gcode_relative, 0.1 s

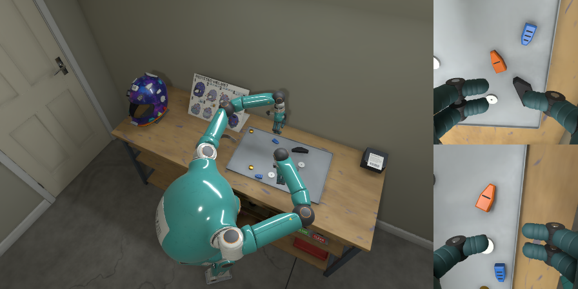R 476 87 928, 21 1 -98, -56 -82 -12, 34, tips 0 -26 130, 12 24 131, -12 25 131. L 581 374 970, 9 -23 -97, 76 65 -8, 34, tips 0 26 130, 12 -25 131, -12 -25 131. Base. Camera -24 -567 2211, 13 60 -79, 96 -27 -5

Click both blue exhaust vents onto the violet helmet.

T1 G91 G1 X-9.6 Y22.8 Z-10.7 A-0.1 B2.3 C0.5 S33.9
T2 G91 G1 X2.3 Y8.5 Z-20.1 A2.7 B0.7 C-2.2 S34.4
